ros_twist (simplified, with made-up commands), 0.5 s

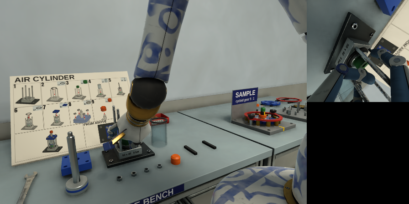R 503 154 900, 69 -6 -72, 71 -8 70, 54, tips 0 26 110, 34 20 148, -34 19 148. Base. Camera 25 334 1126, 85 -49 -20, -51 -86 -4

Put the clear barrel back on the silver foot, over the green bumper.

twist: {linear: {x: 0.000, y: 0.000, z: 0.129}, angular: {x: 0.00, y: 0.00, z: 0.00}}
gripper: {position: 0.051}
thumb: {thumb_x: 0.000, thumb_y: 0.000, thumb_z: 0.000}
index: {index_x: -0.002, index_y: -0.002, index_z: -0.002}
middle: {middle_x: 0.002, middle_y: -0.003, middle_z: -0.002}
cmd_vel: {linear: {x: 0.000, y: 0.000}, angular: {z: 0.000}}
